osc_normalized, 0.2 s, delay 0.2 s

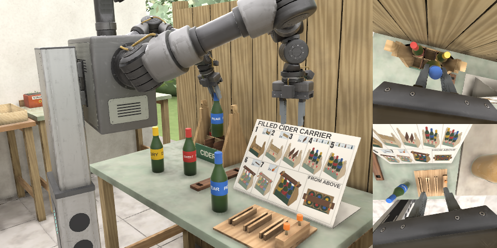R 500 -351 339, 0 -1 -100, 41 -91 1, 42. L 627 273 328, 40 8 -91, 20 -98 0, 28. Camera -253 -1112 592, 44 86 -23, 88 -47 -5

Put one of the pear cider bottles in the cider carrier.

[0.000, 0.000, 0.000, 0.000, 0.000, 0.000, 0.23, 0.121, 0.050, -0.061, -0.001, -0.002, -0.020, 1.00]
